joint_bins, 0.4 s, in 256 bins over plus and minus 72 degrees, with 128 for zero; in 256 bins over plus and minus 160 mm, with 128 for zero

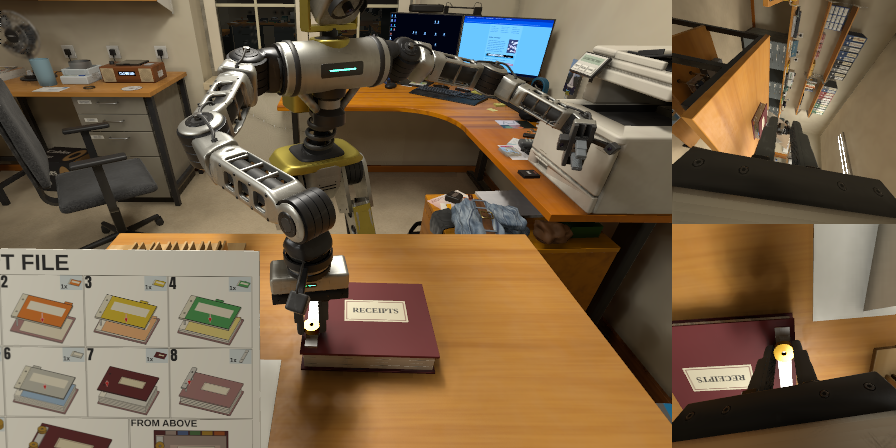R joints 76 34 -77 53 -103 87 37, 581 -306 869, 0 0 -100, -34 -94 0, 24. L joints 47 74 -61 63 -4 66 -18, 516 417 988, 58 -80 -11, 3 -11 99, 19. Torso joints 404. Base. Camera 954 -458 1327, -74 39 -55, 46 89 1

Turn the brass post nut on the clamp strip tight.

128 128 127 128 129 127 104 84 128 128 128 128 128 128 128 43 128 128 128 128
